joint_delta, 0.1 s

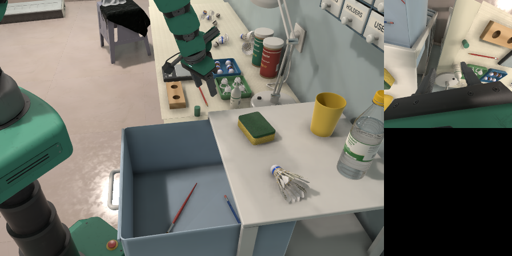R joints 30 13 2 28 7 3 -25, 528 -283 914, 31 -11 -95, 27 96 -2, 60. Torso joints 380. Camera -160 -747 1434, 62 46 -64, 60 -80 -1

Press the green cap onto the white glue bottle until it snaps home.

R453505509520527453530500
